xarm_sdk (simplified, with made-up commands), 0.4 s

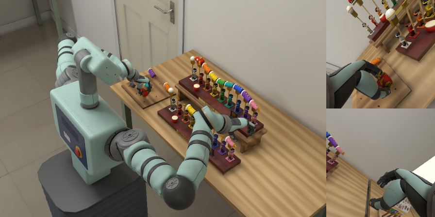R 399 -401 363, 32 -12 -94, 88 -32 34, 39, tips 12 14 104, 20 65 105, 6 65 105. L 443 299 83, -3 0 -100, -100 8 3, 27, tips 12 -20 104, 20 -60 105, 6 -59 105. Base. Camera -403 -1031 1381, 44 60 -67, 80 -60 -2
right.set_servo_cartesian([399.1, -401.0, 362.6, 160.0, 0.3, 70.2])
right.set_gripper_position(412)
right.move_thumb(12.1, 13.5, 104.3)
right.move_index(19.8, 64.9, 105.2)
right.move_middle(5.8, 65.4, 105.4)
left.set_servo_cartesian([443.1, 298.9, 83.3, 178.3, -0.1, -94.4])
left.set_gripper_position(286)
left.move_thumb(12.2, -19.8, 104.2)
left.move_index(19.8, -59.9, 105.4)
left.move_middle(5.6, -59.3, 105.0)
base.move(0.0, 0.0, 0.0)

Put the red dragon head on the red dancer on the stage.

right.set_servo_cartesian([398.6, -401.3, 362.7, 160.0, 0.3, 70.2])
right.set_gripper_position(416)
right.move_thumb(12.2, 13.3, 104.3)
right.move_index(19.8, 65.1, 105.2)
right.move_middle(5.8, 65.5, 105.4)
left.set_servo_cartesian([457.9, 246.6, 185.3, 177.9, -0.1, -92.9])
left.set_gripper_position(128)
left.move_thumb(12.9, -29.1, 102.2)
left.move_index(19.1, -53.8, 104.3)
left.move_middle(5.5, -55.1, 103.9)
base.move(0.0, 0.1, 0.0)
